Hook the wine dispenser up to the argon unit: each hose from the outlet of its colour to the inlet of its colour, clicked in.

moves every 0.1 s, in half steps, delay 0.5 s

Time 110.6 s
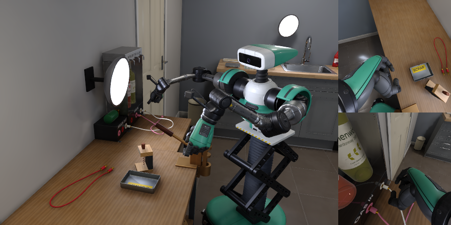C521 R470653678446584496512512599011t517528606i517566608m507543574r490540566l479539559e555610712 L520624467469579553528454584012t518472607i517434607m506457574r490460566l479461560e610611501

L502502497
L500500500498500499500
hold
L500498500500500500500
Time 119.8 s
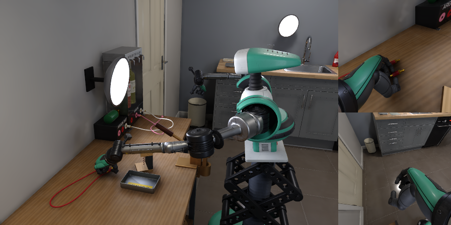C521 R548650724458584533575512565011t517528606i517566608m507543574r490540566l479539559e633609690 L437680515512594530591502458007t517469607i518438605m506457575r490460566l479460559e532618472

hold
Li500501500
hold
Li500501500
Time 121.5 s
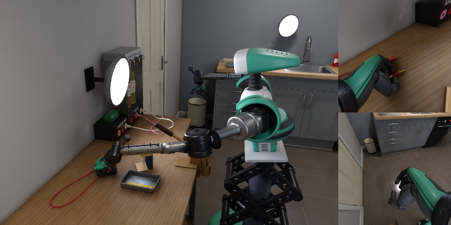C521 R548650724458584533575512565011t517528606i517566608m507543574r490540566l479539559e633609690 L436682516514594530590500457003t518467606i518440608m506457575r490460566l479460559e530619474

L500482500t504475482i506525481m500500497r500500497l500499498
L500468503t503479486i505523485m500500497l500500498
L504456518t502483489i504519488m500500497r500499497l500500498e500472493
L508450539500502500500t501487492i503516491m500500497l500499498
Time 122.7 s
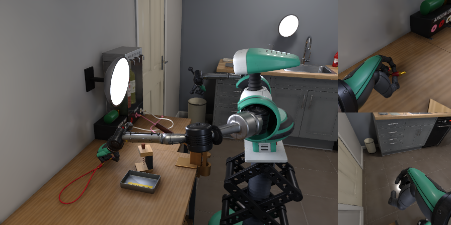C521 R548650724458584533575512565011t517528606i517566608m507543574r490540566l479539559e633610690 L439669530515595529590500456000t516465605i523443607m507456563r490459556l478458551e530610474

L529460587500492500500
L542460577500478500500e502444517
L556458565500464500500t503485492i501514492
L566456555501452498500t503482490i501516490
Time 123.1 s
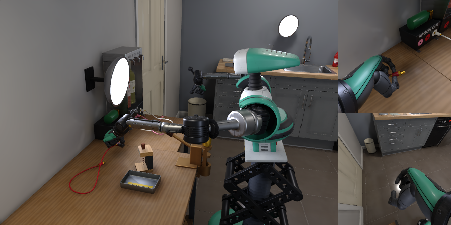C521 R548650724458584533575512565011t517528606i517566608m507543574r490540566l479539559e633609690 L442661550515595529589500454001t517465606i521443607m507455562r490457556l478458551e527604481

L572460550501444498500t504478486i503520486
L575458550501440498500t504476484i505522484
L575458550500440500500t504474481i505524481e515430549
L574458551500440500500t505473480i506525480e513436565
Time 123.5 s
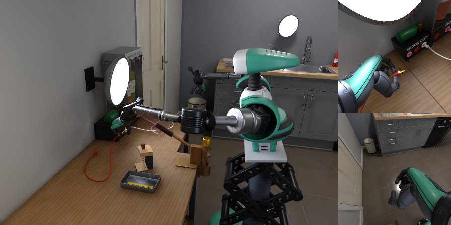C521 R547650724458584533575512565011t517528606i517566608m507543574r490540566l479539559e633609690 L449653567512595530593500462001t518465606i520443607m507455562r490457556l478458551e527594485

L576458553500440500500e513442578
L577458554500440497500e515450589
L577456554500440497500e519456597
L577458554500440497500e515474599
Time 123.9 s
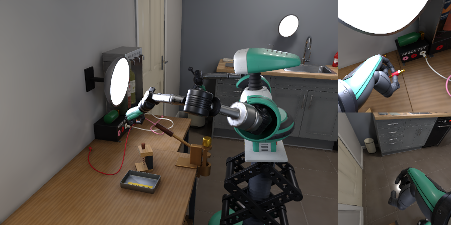C521 R548650724458584533575512565011t517528606i517566608m507543574r490540566l479539559e633609690 L463645577500595533600500500001t518464605i519443607m507455562r490457556l478458551e531578490

L574458554500440497500e509492597
L573460553500442497500e512500600
L566464548500448497500
L552474537500460497500
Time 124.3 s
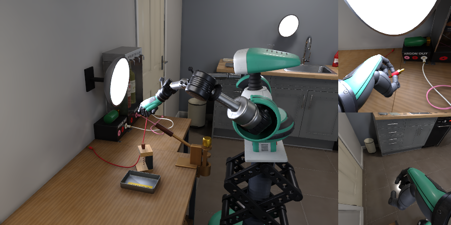C521 R548650724458584533575512565011t517528606i517566608m507543574r490540566l479539559e633609690 L478636587487595530592500540000t519464605i518442607m507455562r490457556l478458551e534568507

L533484523501476498500
L516494509501490498500
hold
hold
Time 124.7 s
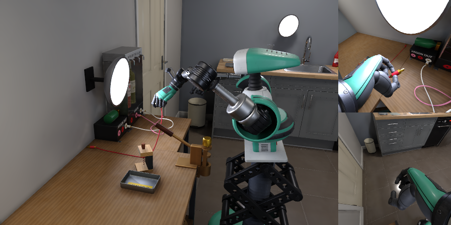C521 R548650724458584533575512565011t517528606i517566608m507543574r490540566l479539559e633609690 L492628597476594522568501573000t520464605i518442607m507455562r490457556l478458551e537566526

hold
hold
hold
B500498500
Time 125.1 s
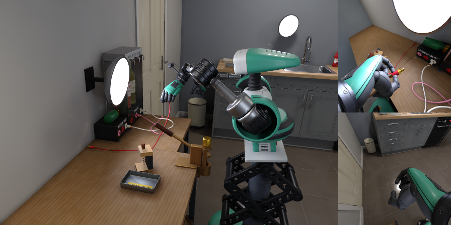C521 R548650724458584533575512565011t517528606i517566608m507543574r490540566l479539559e633609690 L498625601473595518556500583000t520464605i518442607m507455562r490457556l478458551e539566531

B500492498
Lt502474481 B500481496
B501470494
L503498510497498500500 B501460492
Lt503475481 B501453490
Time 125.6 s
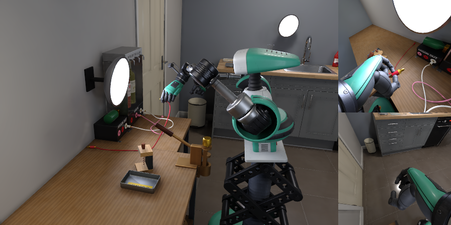C521 R548650724458584533575512565011t517528606i517566608m507543574r490540566l479539559e633609690 L498625601473595518556500583000t520464605i518442607m507455562r490457556l478458551e539566532

L501500506t502478485i505522484m500500499r500499499l500499499 B501448489
L502500501500500500500t501482489i504519488m500499498r500499498l500499498 B501446489
Lt501486492i503516491r500499498 B501447489
Lt501489493i503513492r500500499 B501451490
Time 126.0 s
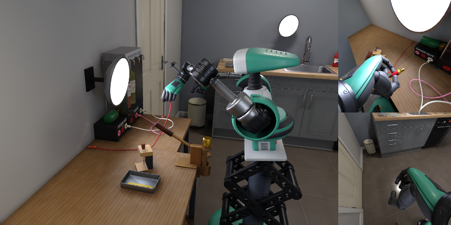C521 R551649732458584534576512564011t517528606i517566608m507543574r490540566l479539559e637609701 L500625610474595519557499582000t519464605i518442607m507455562r490457556l478458551e541566543

Lt501488493m500501501l500500501 B501458491
B501466493
Lm500501502r500500501 B501476495
B501487497
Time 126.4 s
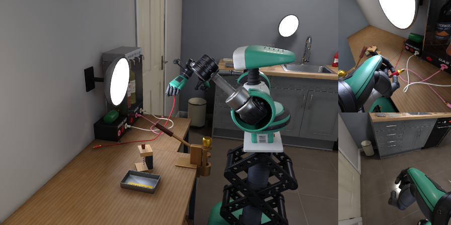C521 R562650756459584535578512562011t517528606i517566608m507543574r490540566l479539559e647609721 L506625636474595519559500580001t518464605i519442608m507454561r490456555l478457550e545566567

hold
hold
hold
hold
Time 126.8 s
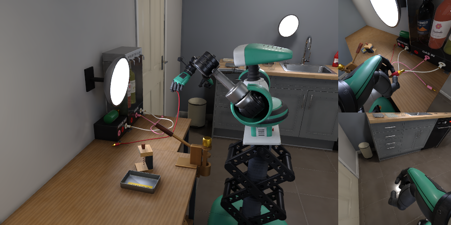C521 R570650774460585535579513560011t517528606i517566608m507543574r490540566l479539559e653609735 L512625655475595519561500579001t518465605i518443608m507455561r490456554l477457550e549566583

hold
hold
hold
hold
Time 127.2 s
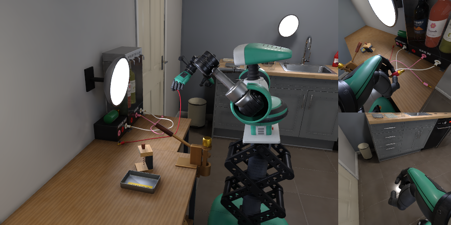C521 R571650775460584536579512560011t517528606i517566608m507543574r490540566l479539559e654609736 L512625656475595520561500579001t518465605i518443608m507455563r490456555l477457550e549566584

L488510493506496499500
L473524487511492496500
L448546476520486493500
L430564467530480490500
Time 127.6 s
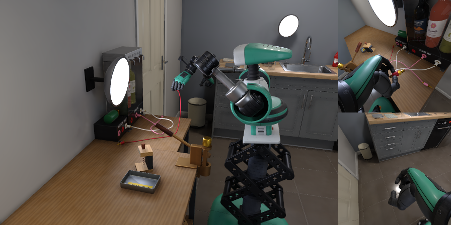C521 R571650775460584536579512560011t517528606i517566608m507543574r490540566l479539559e654609736 L512625657475595520562500579001t518465605i518443608m507455563r490456555l477457550e549566584

L419576458537476488500
L413580456537474488500t502484491i503515490l501501501e459546438
L413582456537474488500t502482489i504518488e462552441
L413582459537474488500t503479487i505520485e467556445
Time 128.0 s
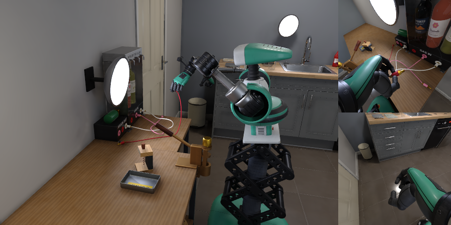C521 R571650775460584536579512560011t517528606i517566608m507543574r490540566l479539559e654609736 L509628655476594523559495581001t518465605i518443608m507455563r490456555l477457550e545569581

L413580459537476488500t504476485i505522483e470560447
L413582459537476488500t504474482i506524481e476562452
L417580467530480490500t504473480i506525479
L427580480522486494500
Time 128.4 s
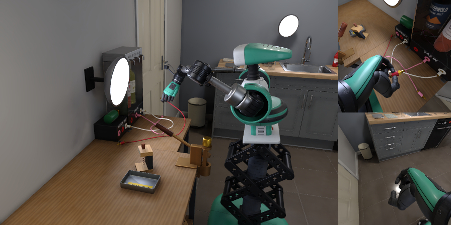C521 R571650775460584536579512560011t517528606i517566608m507543574r490540566l479539559e654609736 L492644648477588542543470585001t518465605i519443607m507455563r490456555l478458551e536579569

L444558495512492497500t504474481
L465540503506496499500
L484518505
Lt503477484i505523482m500500499l500500499
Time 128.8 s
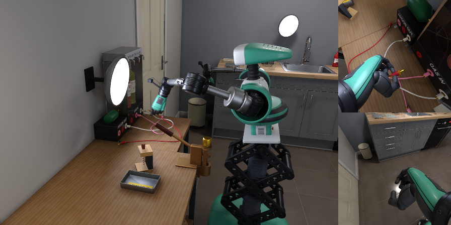C521 R571650775460584536579512560011t517528606i517566608m507543574r490540566l479539559e654609736 L474660640476577559524446580000t518464605i518443607m507455563r490456556l478458551e531592560

Lt502481488i504520486m500499498r500499498l500499498
L502498501t502485491i504517489
Lt501489494i502513492
L499498502m500500501r499500500l500500501
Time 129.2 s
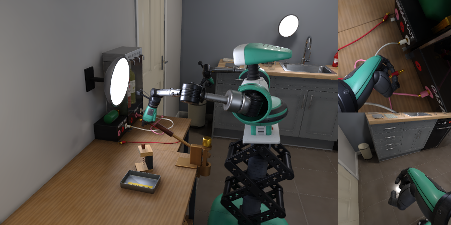C521 R571650775460584536579512560011t517528606i517566608m507543574r490540566l479539559e654609736 L464672639475573564518439577000t518464605i519442607m507455563r490456556l478458551e529600563

L492500504
L484502508t502487493r500500501l501501501
L470502513
L461502515
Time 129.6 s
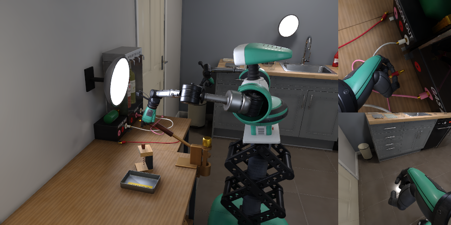C521 R571650775460584536579512560011t517528606i517566608m507543574r490540566l479539559e654609736 L464672639474573564519439577001t518465605i519443607m507454561r490456554l478457549e529600563

L465502513
L474502511t504484490i500515490m500501501r500501500
L482498507500500500500t504487492i499513492
L486498502i500512493
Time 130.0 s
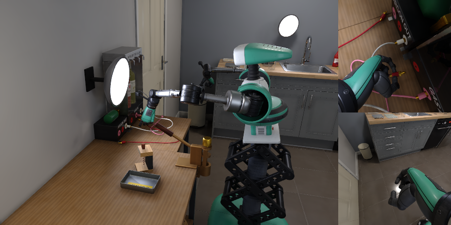C521 R571650775460584536579512560011t517528606i517566608m507543574r490540566l479539559e654609736 L461672641474573564519439577001t517465606i523443607m507454562r490456555l478458550e529602566

L489498502t502487493
L492500501
hold
Lt502484491i502516490
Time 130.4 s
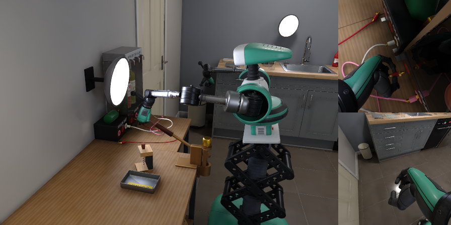C521 R571650775460584536579512560011t517528606i517566608m507543574r490540566l479539559e654609736 L455673643475573564519439577001t518465606i519443607m507455562r490457555l478458550e530606573

Lt502481489i502518487
Lt503479487i504520486
Lt503475483i505523482
L498496499501498506500t504473480i506525479
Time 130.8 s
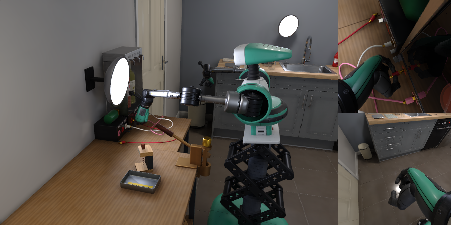C521 R571650775460584536579512560011t517528606i517566608m507543574r490540566l479539559e654609736 L453673643475573563518439577001t519465605i520443608m507455563r490457555l478458550e530607575

L498496499503494510500
L497494498503492512500t504473481e497480490
L498494496503492512500
L496492495503490512500
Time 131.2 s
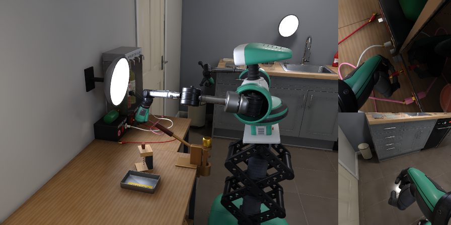C521 R571650775460584536579512560011t517528606i517566608m507543574r490540566l479539559e654609736 L453673644475573564518439577001t519465605i519443607m507455563r490457555l478458550e530607575

L496492495503490512500
L494490495504490511500
L491490496503490510500
L484490501500490503500t504472478i507528476
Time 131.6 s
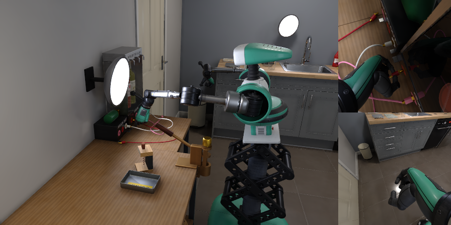C521 R571650775460584536579512560011t517528606i517566608m507543574r490540566l479539559e654609736 L453673644468570563519439577000t519464605i518442608m507455563r490457555l478458550e530604573

L479490504498492499500
L474488505500492497500
L474490505500492497500
L468490506500492497500
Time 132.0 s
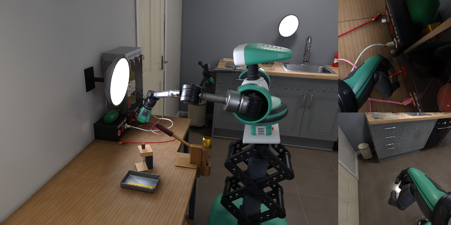C521 R571650775460584536579512560011t517528606i517566608m507543574r490540566l479539559e654609736 L452672643459567563519439577000t518464606i518442608m507455563r490457555l478458550e530602572

L468492506500492497500
L472492504t508475481
hold
L476494502
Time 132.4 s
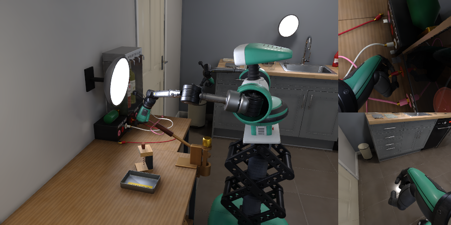C521 R571649775460584536579512560011t517528606i517566608m507543574r490540566l479539559e654609736 L451672644457568560513439578000t516462605i518440608m507455563r490457555l478458550e531605577

hold
L477494500
hold
hold
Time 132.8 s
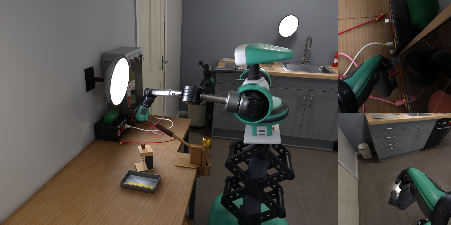C521 R572649775460584536579512560011t517528606i517566608m507543574r490540566l479539559e654609736 L449671645457570557508440579000t513460603i518438608m507455563r490457556l478458550e532607581

L474492498t509477483
L471492495
L471492495
hold
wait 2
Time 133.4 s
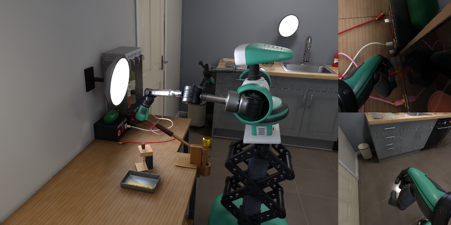C521 R571649775460584536579512560011t517528606i517566608m507543574r490540566l479539559e654609736 L449671645457569557508440579000t512460603i518438608m507455563r490457556l478458550e532607582

hold
L477492497
L471488495
L468486493
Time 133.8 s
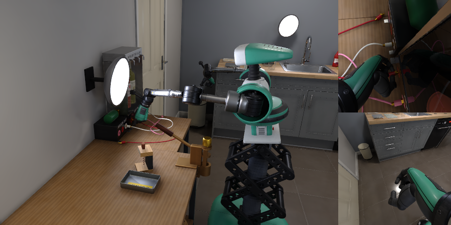C521 R571649775460584536579512560011t517528606i517566608m507543574r490540566l479539559e654609736 L448671645457569557508440579000t512460603i518438608m507455563r490457556l478458550e532608582

L468486493500498503500
hold
hold
L482492494501504506500
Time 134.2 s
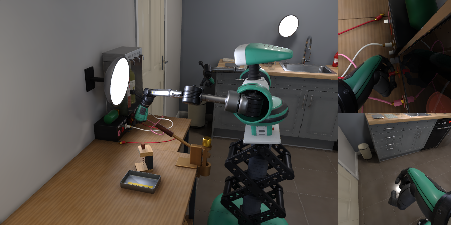C521 R571649775460584536579512560011t517528606i517566608m507543574r490540566l479539559e654609736 L448671645457570557508440579000t511460603i518438608m507455563r490457556l478458550e532608582

L490496493501510508500
L496498492503512510500
L502500491503510510500
L502500491502508507500
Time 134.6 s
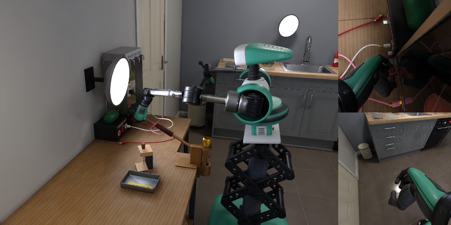C521 R571649775460584536579512560011t517528606i517566608m507543574r490540566l479539559e654609736 L447671645457570557507440579000t511460604i518438608m507455563r490457556l478458550e532609584

hold
L499498494
Lt508475480
L501498498
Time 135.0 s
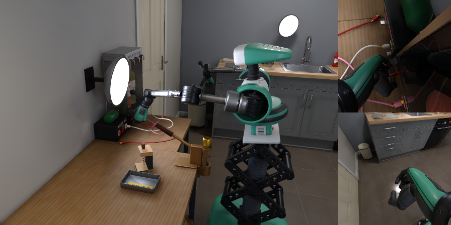C521 R571650775460584536579512560011t517528606i517566608m507543574r490540566l479539559e653609736 L447671644457567561516439578000t513461604i518439609m507455563r490457555l478458550e530605576

hold
hold
hold
Li507530477
Lt507480486i506527481m500500502r500500502l500501501
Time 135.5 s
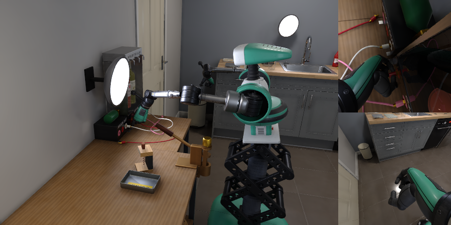C521 R571650775460584536579512560011t517528606i517566608m507543574r490540566l479539559e653609736 L448671644457566562518439577000t514461605i518439609m507455563r490457555l478458550e530605575

Lt505493496i503513493m500501506r500502506l501502505
Lt503508501i500498498m500503508l501502507
Lt503511503i499494499m500501509r500501508l501501507
Lt501511503i498493499r500501507
Lt500506501i498495500r500500506
Lt500501499i499499500r500500504l500500501
Li500501500
